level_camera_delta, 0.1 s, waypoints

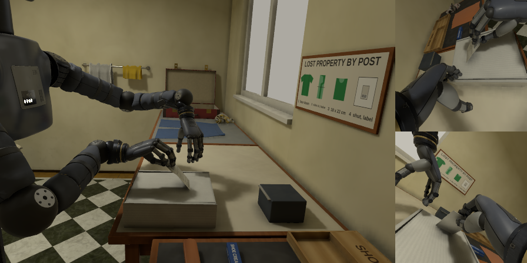R -73 291 771, 79 61 4, 61 -80 3, 0, tips 16 42 123, 21 52 125, 3 53 125, -12 53 120, -28 50 110. L -35 309 917, -14 99 3, -53 -10 85, 78, tips 15 0 124, 21 -94 126, 4 -93 125, -12 -94 121, -27 -93 108. Base. Camera 442, 1 23 97, 100 -5 0

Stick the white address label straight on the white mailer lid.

R491511500500500499500t501511496i499489495m500495498l500501500 L497501489502512501499t500500500i500500500r500501501l500499499 B500500500
